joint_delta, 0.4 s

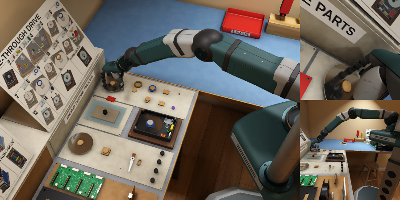R joints -36 81 51 10 0, 647 453 15, 0 0 -100, 81 59 0, 61, tips 15 -4 124, 15 100 125, 6 43 67. Torso joints 740. Base. Camera -340 606 1145, 59 -19 -79, -31 -95 0

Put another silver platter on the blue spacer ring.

R495433595468497485t500507501i500493502m500500500 B500500500
